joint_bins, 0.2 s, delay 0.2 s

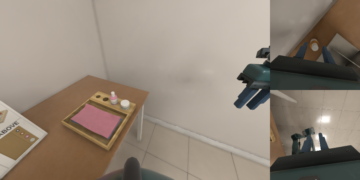R joints 131 81 -102 121 -69 110 -126, 321 -352 284, 0 1 -100, -18 -98 -1, 26. L joints 94 83 -100 42 104 -76 -39, 372 749 121, 24 1 -97, 6 -100 0, 51. Torso joints 344. Base. Camera 116 -2 505, 79 -2 -61, -2 -100 0

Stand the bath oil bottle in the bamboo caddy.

128 128 128 128 128 128 128 60 128 128 128 127 129 128 128 110 128 128 128 128
